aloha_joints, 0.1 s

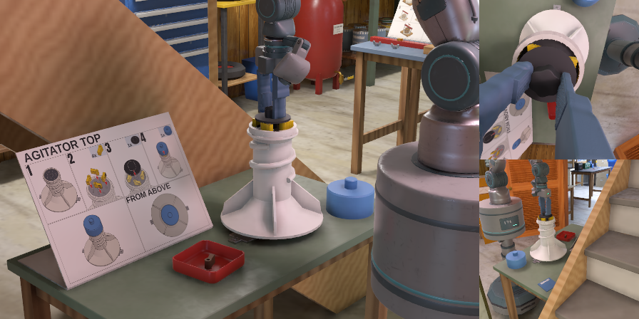R joints -14 25 118 -1 38 -79, 485 111 291, 0 -1 -100, -100 -7 0, 36. Torso joints 255. Base. Camera -925 1053 778, 81 -48 -34, -51 -86 0
[-0.245, 0.430, 2.055, -0.014, 0.656, -1.380, 0.40, 0.255, 0.000, 0.000, 0.000]

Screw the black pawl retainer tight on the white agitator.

[-0.258, 0.433, 2.050, 0.003, 0.647, -0.839, 0.29, 0.255, 0.000, 0.000, 0.000]
